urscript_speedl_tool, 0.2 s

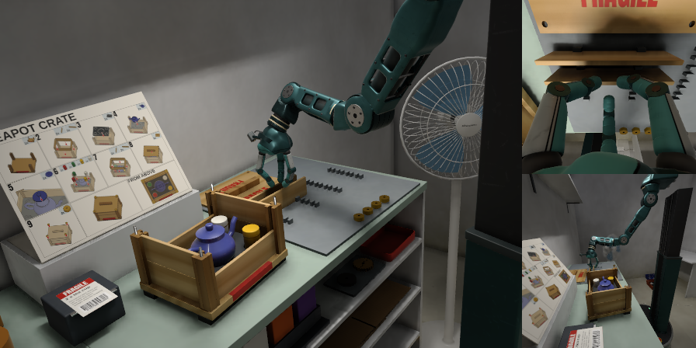R -4 524 1242, 0 100 0, 96 0 29, 26, tips 0 -21 152, 19 11 153, -19 11 153. Base. Camera 619, -4 37 93, 99 11 0

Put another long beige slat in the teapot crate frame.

speedl(in_tool([0.001, 0.001, 0.063, 0.00, 0.00, 0.00]), a=5)
rq_move(210)
set_thumb([0.000, 0.000, 0.000])
set_index([0.000, 0.000, 0.000])
set_middle([0.000, 0.000, 0.000])
set_base([0.000, 0.000, 0.00])
